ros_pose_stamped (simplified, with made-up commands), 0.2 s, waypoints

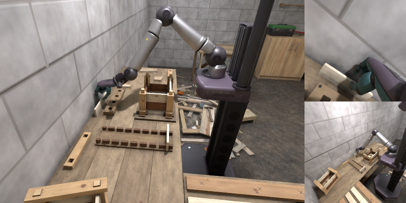R 703 122 66, 36 1 -93, 93 1 36, 12, tips 15 28 124, 15 66 126, 6 43 74, -10 40 66, -21 39 60. Base. Camera 326 1038 606, 7 -86 -51, -100 -9 3
pose: {position: {x: 0.7027, y: 0.1221, z: 0.0657}, orientation: {x: 0.692, y: 0.698, z: 0.131, w: 0.128}}
gripper: {position: 0.0117}
thumb: {thumb_x: 0.0149, thumb_y: 0.0279, thumb_z: 0.1244}
index: {index_x: 0.0154, index_y: 0.0658, index_z: 0.1256}
middle: {middle_x: 0.0065, middle_y: 0.0433, middle_z: 0.0743}
ring: {ring_x: -0.0098, ring_y: 0.0402, ring_z: 0.0659}
little: {little_x: -0.0213, little_y: 0.0389, little_z: 0.0596}
base: {forward: 0.0000, left: 0.0000, turn_left: 0.000}

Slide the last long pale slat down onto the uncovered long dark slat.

pose: {position: {x: 0.7027, y: 0.1219, z: 0.0438}, orientation: {x: 0.692, y: 0.698, z: 0.132, w: 0.128}}
gripper: {position: 0.0119}
thumb: {thumb_x: 0.0151, thumb_y: 0.0273, thumb_z: 0.1242}
index: {index_x: 0.0150, index_y: 0.0655, index_z: 0.1252}
middle: {middle_x: 0.0063, middle_y: 0.0434, middle_z: 0.0740}
ring: {ring_x: -0.0099, ring_y: 0.0402, ring_z: 0.0661}
little: {little_x: -0.0210, little_y: 0.0389, little_z: 0.0600}
base: {forward: 0.0000, left: -0.0001, turn_left: 0.000}
